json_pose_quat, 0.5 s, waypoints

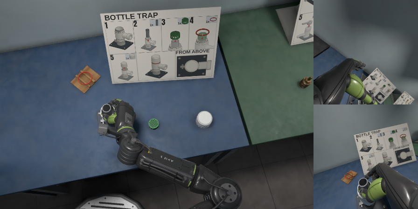R 509 -69 146, 29 68 -67, 93 -35 5, 13, tips 20 28 124, 15 66 125, 6 45 63, -10 43 56, -22 42 51. L 413 173 425, 53 -83 -18, -79 -56 24, 96, tips 15 12 123, 21 -106 124, 4 -106 125, -13 -107 122, -28 -104 102. Base. Camera 206 -273 1096, 33 4 -94, 8 -100 -1
{"right": {"position": [0.509, -0.069, 0.146], "rotation": [0.211, -0.746, -0.529, -0.347], "gripper": 0.013, "thumb": [0.020, 0.028, 0.124], "index": [0.015, 0.066, 0.125], "middle": [0.006, 0.045, 0.063], "ring": [-0.010, 0.043, 0.056], "little": [-0.022, 0.042, 0.051]}, "left": {"position": [0.413, 0.173, 0.425], "rotation": [0.371, 0.715, -0.283, 0.521], "gripper": 0.096, "thumb": [0.015, 0.012, 0.123], "index": [0.021, -0.106, 0.124], "middle": [0.004, -0.106, 0.125], "ring": [-0.013, -0.107, 0.122], "little": [-0.028, -0.104, 0.102]}, "base": [0.000, 0.000, 0.000]}

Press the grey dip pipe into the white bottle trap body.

{"right": {"position": [0.510, -0.069, 0.141], "rotation": [0.213, -0.752, -0.527, -0.334], "gripper": 0.001, "thumb": [0.019, 0.066, 0.106], "index": [0.023, 0.027, 0.105]}, "left": {"position": [0.414, 0.173, 0.424], "rotation": [0.372, 0.716, -0.282, 0.519]}}
